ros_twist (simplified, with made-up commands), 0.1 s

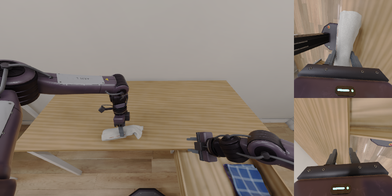R 357 -216 930, 40 34 -85, -91 0 -42, 38. L 436 132 924, -34 -1 -94, 94 2 -34, 45. Base. Head 0 45. Camera 136 -1 1482, 70 0 -71, 0 -100 0

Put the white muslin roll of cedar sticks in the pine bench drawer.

right_twist: {linear: {x: 0.000, y: 0.000, z: 0.000}, angular: {x: 0.00, y: 0.00, z: 0.00}}
right_gripper: {position: 0.038}
left_twist: {linear: {x: 0.000, y: 0.000, z: 0.000}, angular: {x: 0.00, y: 0.00, z: 0.00}}
left_gripper: {position: 0.043}
cmd_vel: {linear: {x: -0.005, y: -0.040}, angular: {z: 0.01}}
head: {pan: 0.00, tilt: 0.00}
